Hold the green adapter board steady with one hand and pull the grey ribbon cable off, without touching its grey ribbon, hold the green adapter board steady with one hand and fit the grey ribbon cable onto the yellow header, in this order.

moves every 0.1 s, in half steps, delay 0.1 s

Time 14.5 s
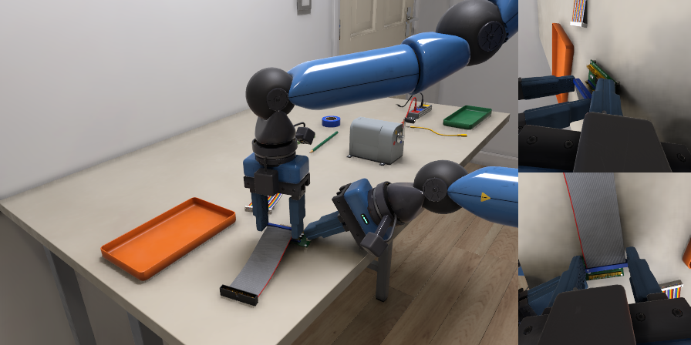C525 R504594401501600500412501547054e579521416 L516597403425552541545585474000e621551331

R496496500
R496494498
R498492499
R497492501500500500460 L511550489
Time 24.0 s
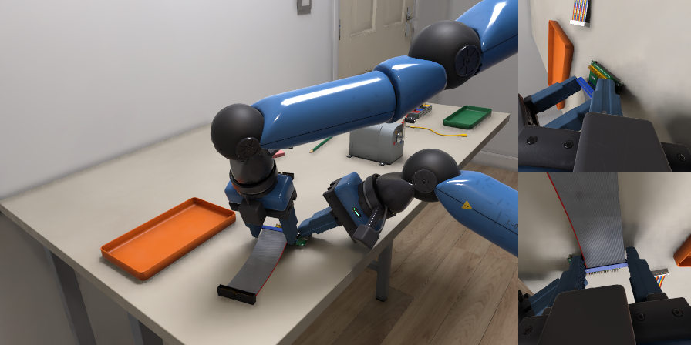C525 R502596401518592535410501544054e566526404 L514597404427557538550582474000e618583334

hold
R499500502
hold
hold
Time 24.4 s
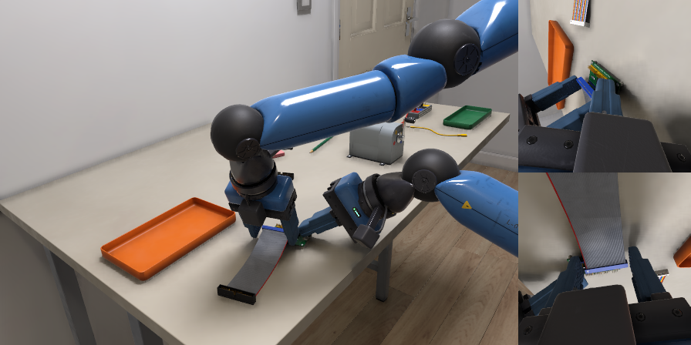C525 R502596401518592535410501544059e566526404 L514597404427557538550582474000e618583334

R500502500
R500504500500500500460
R500502500500500500460
R498502499500500500490
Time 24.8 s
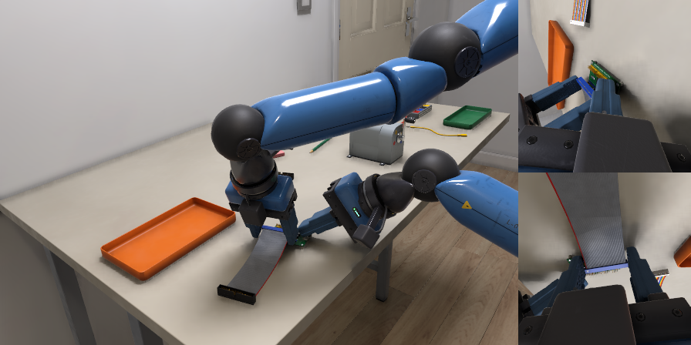C525 R502597402518592535410501544054e566527404 L514597404427557538550582474000e618583334

R497502501500500500490
R497502501500500500490
hold
hold
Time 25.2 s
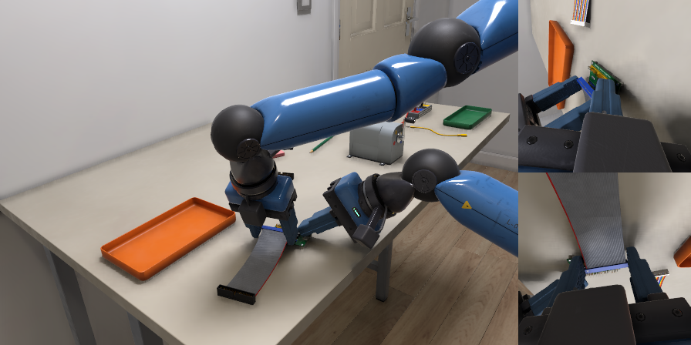C525 R502597401518592535410501544054e566525404 L514596404427557538550582474000e618582334

hold
R500502500
hold
hold
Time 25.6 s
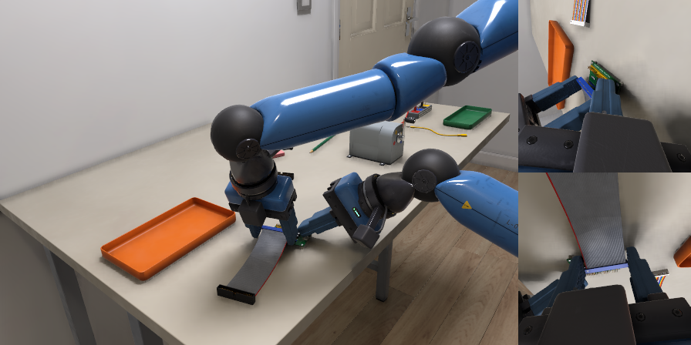C525 R502597401518592535410501544054e566526404 L514597404427557538550582474000e618583334

hold
R500498500
R500492500e507506503 L500510500
R497486501e504494502 Le503486499
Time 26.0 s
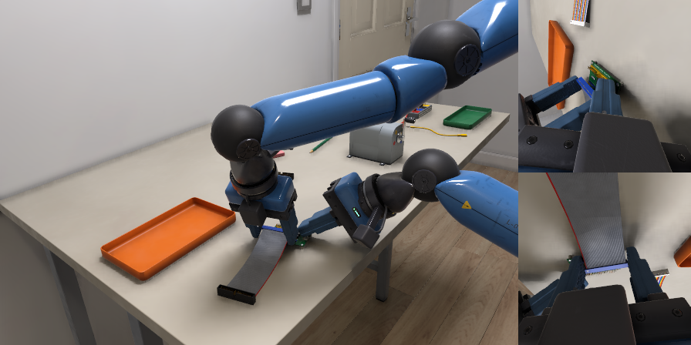C525 R502597401518592535410501544054e566527404 L514597404427557538550582474000e618583334

R499480502e499480502 Le503480497
R499476502e500474500 Le503474497
R498472499e500470500 Le503470497
R500468500e500468500 Le504466495
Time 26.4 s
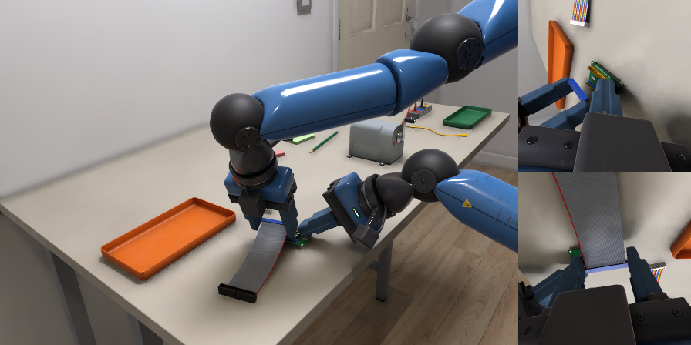C525 R502592402518592535410501544054e566523404 L514597405427557538550582474000e618579334

R500464500e502464501 Le504464495
R500462500e502464501 Le503462497
R500458500e502466501 Le503462497
R500458500e502466501 Le503462499
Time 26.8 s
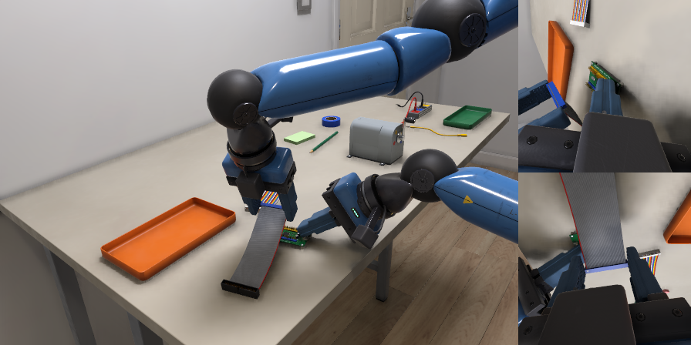C525 R502584402518592535410501544054e566515404 L514597405427557538550582474000e619571333

R498460499e502464501 L503508499e501462498
R500460500e502466501 Le500462500
R500462500e502464501 Le500460500
R499464502e499458502 Le499460502
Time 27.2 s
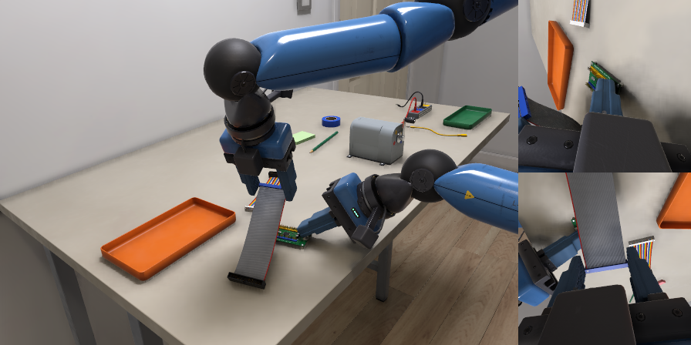C525 R502575401518592535410501544054e567508404 L514597405427557538551582474000e619562333

R499468502e497456501 L503506499e497460501
R498472499e498460499 Le497464501
R498476499e500472500 Le497472501
R500480500e500482500 Le497480501
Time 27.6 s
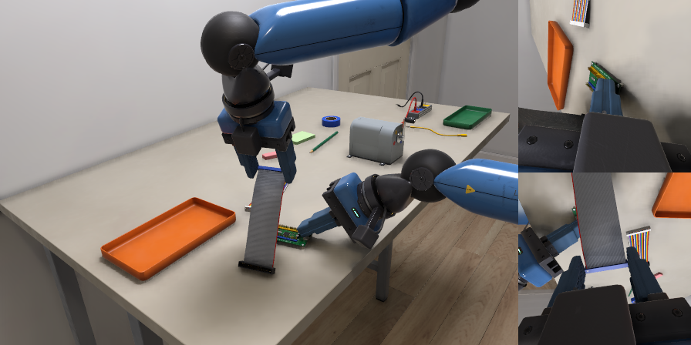C525 R502568402518592535410501544054e566498404 L514597405427557538551582474000e619554333

R500488500e504486502
R500492500e502492501
Re502498501
hold
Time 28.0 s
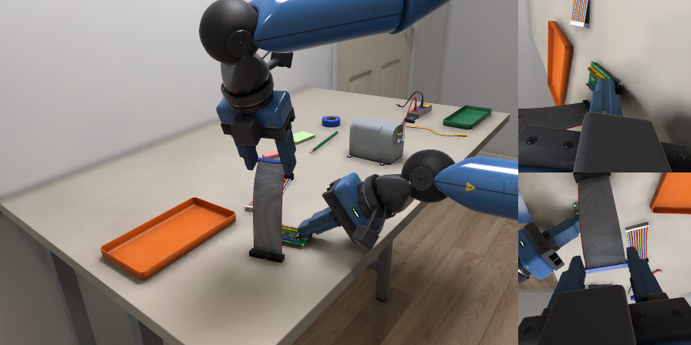C525 R502564402518592535410501544054e566495404 L514597405427557538551582474000e619551334

hold
hold
R498496499491502505500 L501504498
R497492497483504510500 L501502498
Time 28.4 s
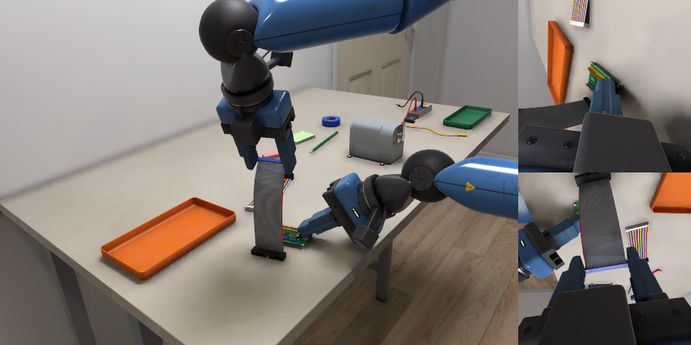C525 R502564402518592535410501544054e566495404 L514597405427557538551582474000e619551334

R501492498480504511500
R500490500477518514500 L503500499
R504488502473548519500 L503498499
R504486506474570522500 L501496498
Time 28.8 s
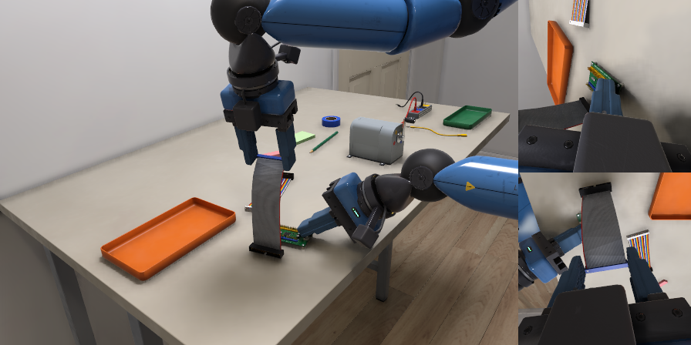C525 R502562401511597520414499550054e573510409 L514597405427557538551582474000e619551334

R505490513478578521500 L500494500
R508494518485580520500 L500490500
R511496522492584514500 L500486500
R511496522495586511500 L501488498
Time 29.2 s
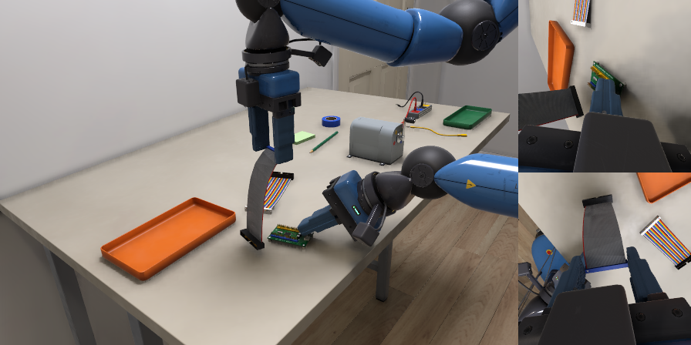C525 R503560404499600501456499590054e580521417 L514596405427557538551582474000e619551333

R511498522496586509500 L500494496
R512500524494584508500 L497500492498502499500
R512500524492584508500 L496502490
R512500524491586507500 L496502488
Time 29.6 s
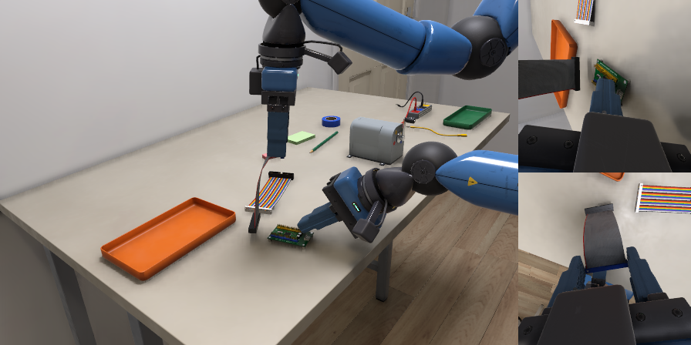C525 R505560409491600500521502598054e585528420 L514594403428558538551582473000e619551333

R512500524491586507500 L495502485
R512500524490584504500 L495502485
R512498524490584504500 L497500490
R512500522487584505500 L498500495
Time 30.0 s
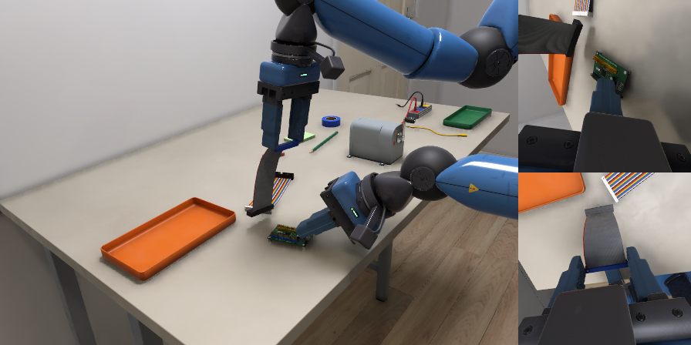C525 R508560414486599500576511564054e590532423 L513595400428558538551581473000e619551332

R512500522487584505500 L499500497
R513500525485586505500
R512500524485586505500
R515506526486576503500
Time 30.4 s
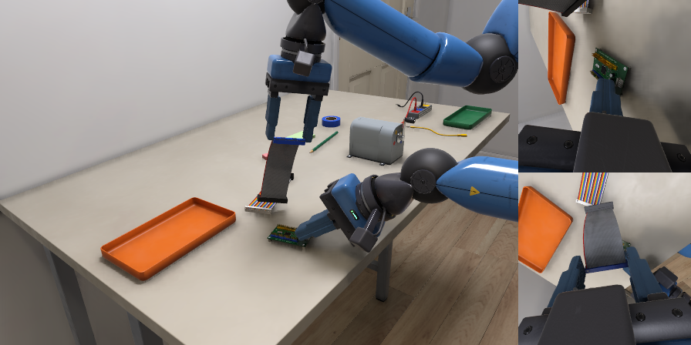C525 R511560420482598500598518503054e594535425 L512595400428558538551581473000e620551332

R519516532489562500500
R519536521494542489500
R509558493497520475500
R495566465501504472500
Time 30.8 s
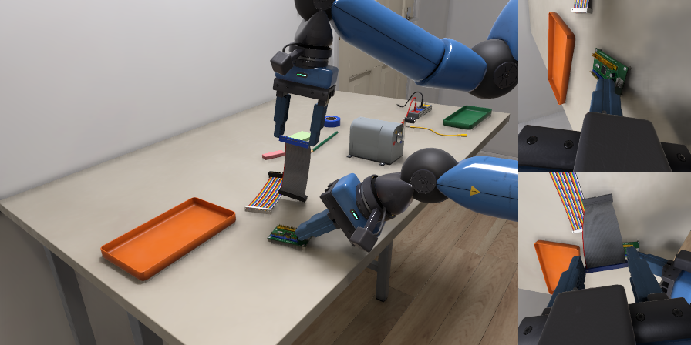C525 R514564425485599500589514456054e597537427 L512595400428558538551581473000e620551332

R482560445502500479500
R477552441500500489500
R481554456
R489554474
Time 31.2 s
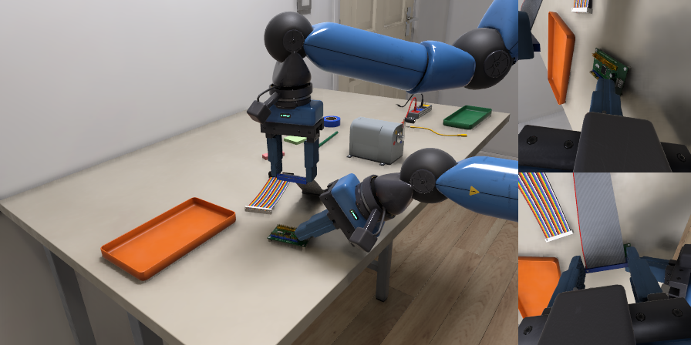C525 R511578415502600501589499454054e589531423 L512595400428558538551581473000e620551332

R495548487
R496538494
R497526497500500500500
R497514497
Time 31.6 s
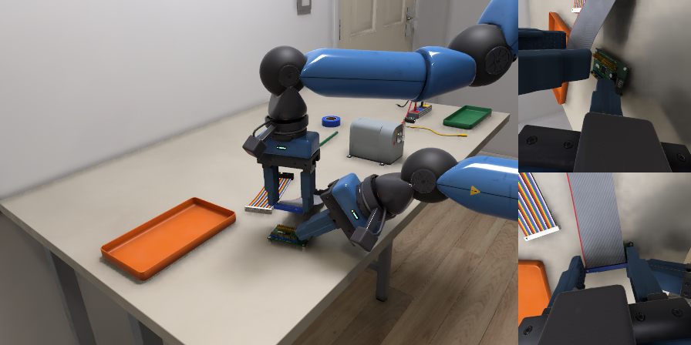C525 R510589411501600501589499454054e588530421 L512595400428558538551581473000e620551332

hold
hold
hold
R502500501
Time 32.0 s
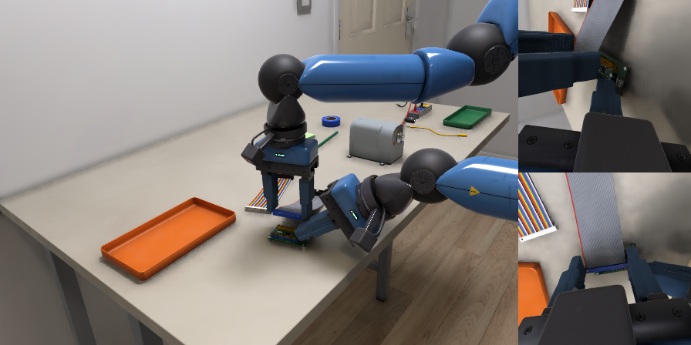C525 R509591411502600501589499454054e587530421 L512595400428558538551581473000e620551332

hold
hold
R501502498499498502500 L502502501
R504506495 L503506499500498500500
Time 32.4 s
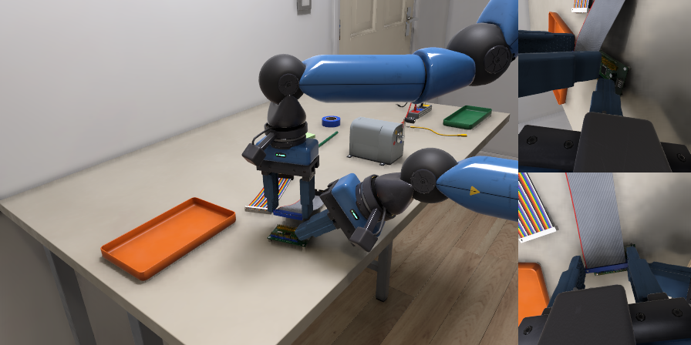C525 R509591411502600501589499454054e588530421 L512595400428558538551581473000e620551332

R506508496501498503500 L503508499
R503510499 L502508501
R500512500 L502508501
R500510500 L502514501
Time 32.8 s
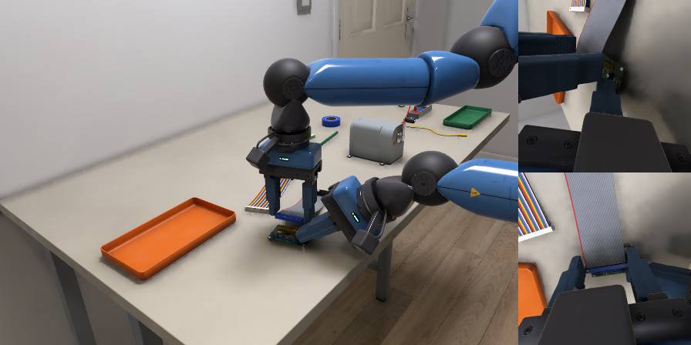C525 R510593410500600501589501455054e589531421 L513596400427558537551582474000e620551332

R500508500 L500518500
L501522498
R497504501 L501524498
hold
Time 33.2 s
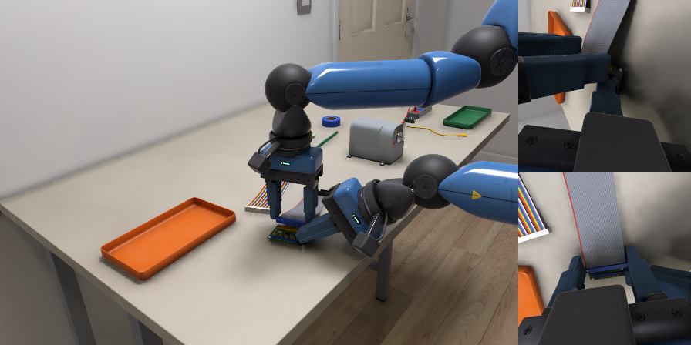C525 R510595410500600501589501455054e589531421 L513597400427556538550583474000e620551332

hold
hold
hold
hold
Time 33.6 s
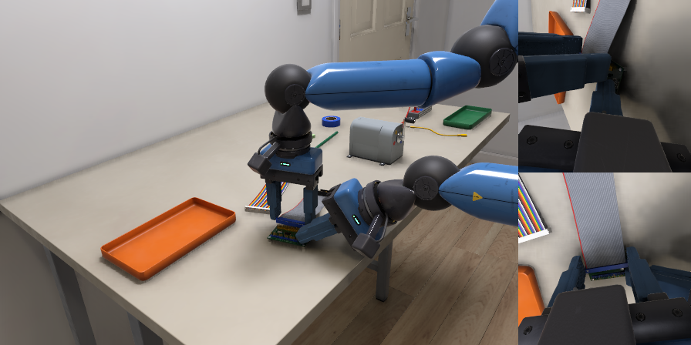C525 R510595410500600501589501455054e589531421 L513597400426556538550583475000e620551332

R495502502
hold
R495502502
hold
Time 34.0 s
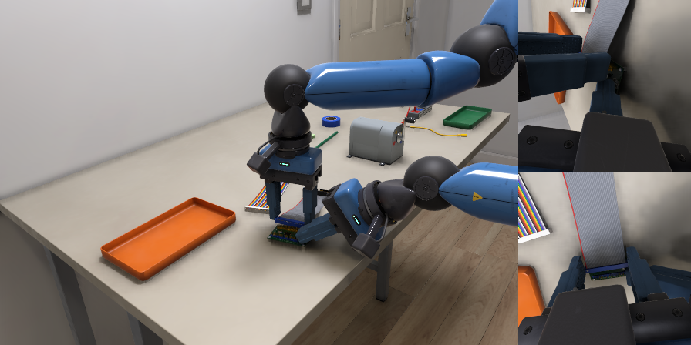C525 R510595410500600501589501455054e589531421 L513597400426556538550583475000e620551332

hold
R496504500
R495506502503500499500
R497506503
R497506501
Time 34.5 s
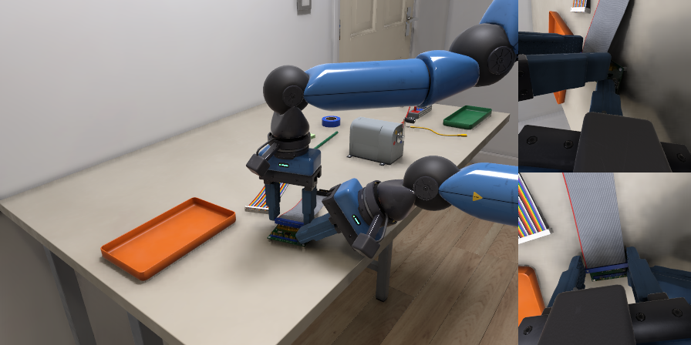C525 R510595410500600502589501455054e588530421 L513597400426556538550583475000e620551332

R497506501
R496508500
hold
hold
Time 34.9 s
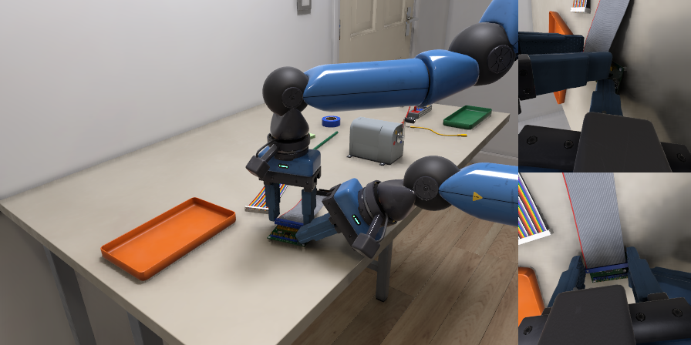C525 R510596410500600502589501455054e588530421 L513597400426556538550583475000e620551332

hold
R498504499498500499500
R500500500
L503522499
hold
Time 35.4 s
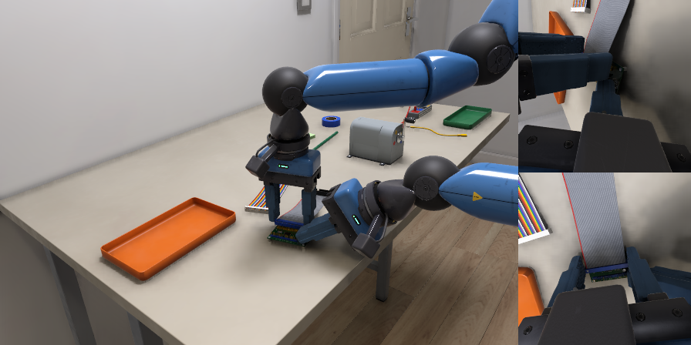C525 R510596410501600502589500455054e588530421 L513597400426556538550583475000e620551332

hold
R497502501
R497504501
R497506501
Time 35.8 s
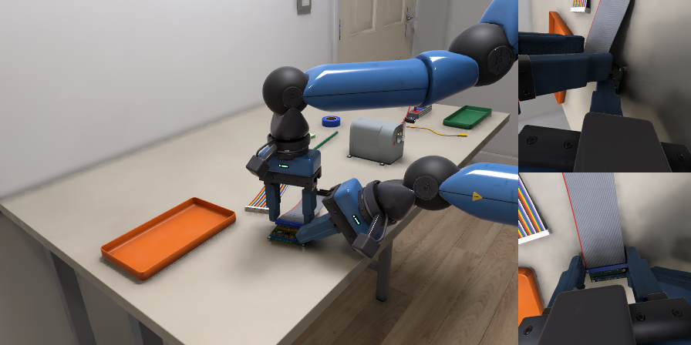C525 R510596410501600502589500455054e588530421 L513597400426556538550583475000e620551332

R497506501
R497508501
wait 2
R497504501
R498500504500498500500
R498498504
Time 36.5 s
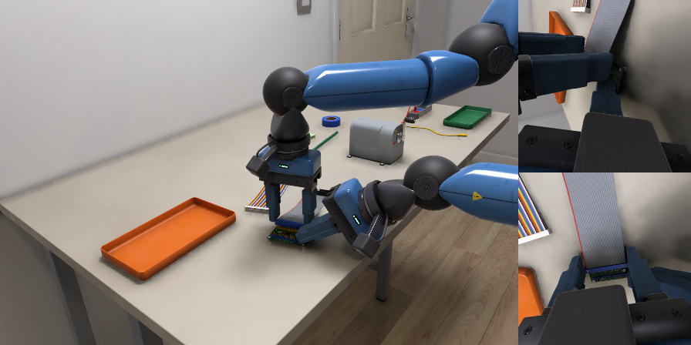C525 R510596410500600502589500455054e588530421 L513597400426556538550583475000e620551332

hold
R497502501
R497504501
R497506501
